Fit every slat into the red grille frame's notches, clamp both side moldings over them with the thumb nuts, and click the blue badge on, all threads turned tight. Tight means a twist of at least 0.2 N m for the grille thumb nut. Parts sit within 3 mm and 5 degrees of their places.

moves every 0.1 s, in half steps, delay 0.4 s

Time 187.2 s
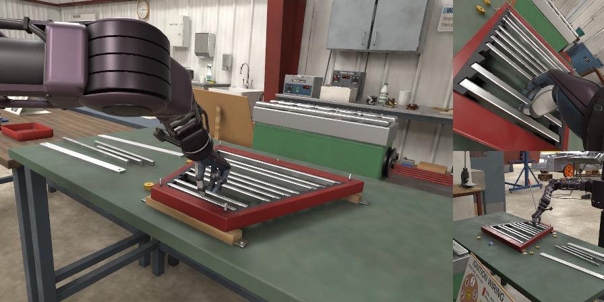C516 R494570417499600501566500575017t512525605i521554606m505554605r491536548l482535543e473503336

R497448500498500499500t500501499i499498499r500500502l500499502e498464496
R497434500m500501500r501498503l501498503e497458498
R497440500497500498500t500501500r501498503l501498503
R497456500r500499503
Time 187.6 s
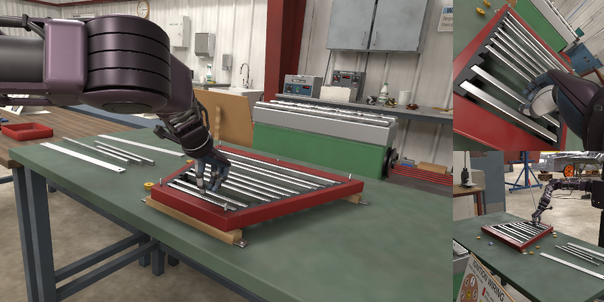C516 R494568417499600501566500575017t512524605i521555606m505552605r491535549l481535544e473502335

R497476500
Rr500500502l500500501
Rr500500502l500500501
hold
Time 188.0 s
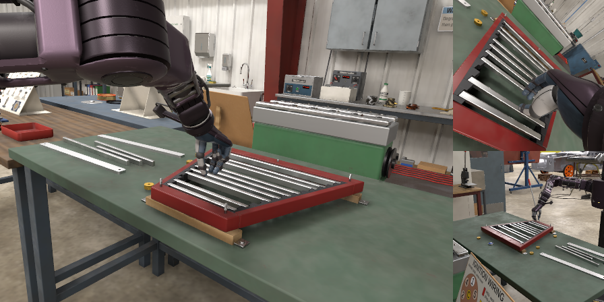C516 R494557417500600500566500575016t512525604i520553605m505553605r492533552l482532547e472495335

hold
Rl500501501 B501503502
B502512506
B504524513
B506537521
B508548528
